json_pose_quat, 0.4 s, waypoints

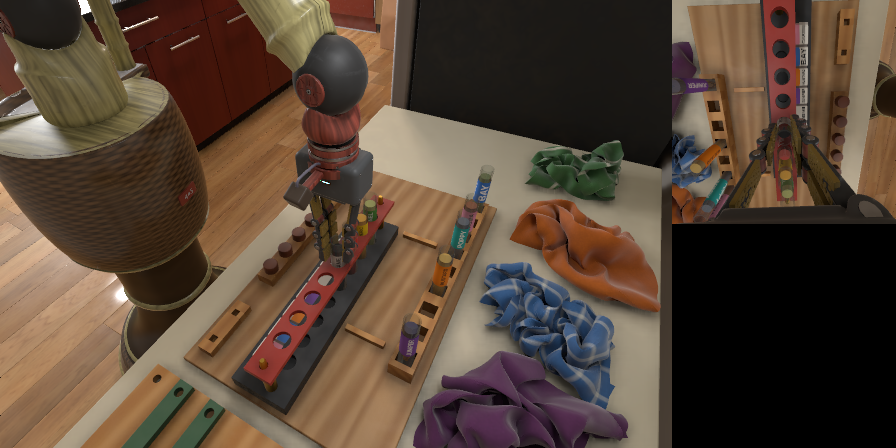R 615 -151 131, -1 0 -100, -98 20 1, 22. Camera 759 -543 595, -25 67 -70, 95 31 -4
{"arm": {"position": [0.615, -0.151, 0.131], "rotation": [0.004, 0.633, -0.774, 0.000], "gripper": 0.022}}

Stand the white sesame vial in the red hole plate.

{"arm": {"position": [0.615, -0.151, 0.128], "rotation": [0.001, 0.633, -0.774, -0.001], "gripper": 0.039}}
